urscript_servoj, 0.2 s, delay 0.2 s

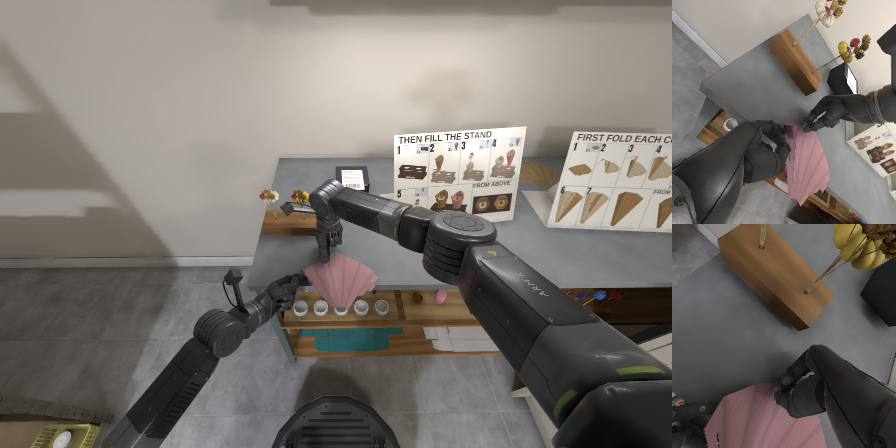R joints 70 -1 -90 47 71 -74 47, 504 33 14, -54 -3 -84, 84 5 -54, 0, tips 14 39 124, 23 46 124, 6 48 124, -10 41 60, -22 41 55. L joints -9 27 -22 116 33 -39 96, 383 75 44, 25 -94 -24, -75 -35 56, 0, tips 33 -78 94, 28 -110 121, 5 -40 64, -10 -38 59, -22 -38 54. Torso joints 388. Base. Head 0 47. Camera 70 2 630, 68 0 -73, 0 -100 0
servoj([1.2216, -0.0230, -1.5631, 0.8186, 1.2455, -1.2905, 0.8288]) # right
rq_move(255) # right
set_thumb([0.014, 0.039, 0.124]) # right
set_index([0.023, 0.046, 0.124]) # right
set_middle([0.006, 0.048, 0.124]) # right
set_ring([-0.010, 0.041, 0.060]) # right
set_little([-0.022, 0.041, 0.055]) # right
servoj([-0.1649, 0.4684, -0.3767, 2.0320, 0.5845, -0.6852, 1.6684]) # left
rq_move(255) # left
set_thumb([0.033, -0.078, 0.094]) # left
set_index([0.028, -0.110, 0.121]) # left
set_middle([0.005, -0.040, 0.064]) # left
set_ring([-0.010, -0.038, 0.059]) # left
set_little([-0.022, -0.038, 0.054]) # left
set_torso([0.388])
set_base([0.000, 0.000, 0.0000])
set_head([-0.0042, 0.8232])

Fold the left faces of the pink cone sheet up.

servoj([1.2169, -0.0227, -1.5658, 0.8187, 1.2450, -1.2889, 0.8293]) # right
set_thumb([0.015, 0.043, 0.123]) # right
set_index([0.025, 0.051, 0.125]) # right
set_middle([0.006, 0.049, 0.124]) # right
set_little([-0.021, 0.040, 0.054]) # right
servoj([-0.1087, 0.3880, -0.3982, 2.0385, 0.5163, -0.7704, 1.6969]) # left
set_index([0.029, -0.110, 0.121]) # left
set_base([0.000, 0.000, -0.0001])
